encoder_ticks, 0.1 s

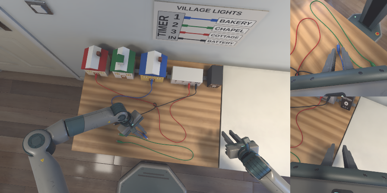R joints 30 63 -37 131 -130 78 39, 550 -326 110, 50 14 -86, 26 -97 0, 28. L joints 77 40 -101 100 -71 61 -76, 503 108 36, -31 -43 -85, -80 60 0, 20. Torso joints 731. Base. Camera 487 72 1166, 20 4 -98, 11 -99 -2
2388,2761,1626,3539,568,2931,2494,28,2927,2503,896,3190,1237,2745,1181,20,731,0,0,2048

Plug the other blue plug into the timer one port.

2388,2761,1626,3539,568,2931,2494,28,2913,2483,892,3176,1230,2747,1159,20,731,0,0,2048
